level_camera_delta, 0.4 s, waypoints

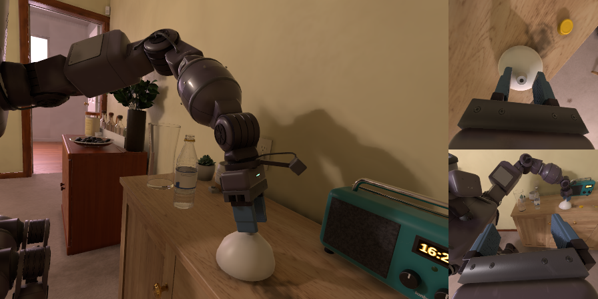R -625 -106 223, 68 7 73, 73 1 -68, 94. L 79 203 415, 29 95 -15, -48 1 -88, 40. Camera 297, 2 17 99, 99 -12 0

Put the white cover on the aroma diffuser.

R499499501500500500500 L500508499500499500499
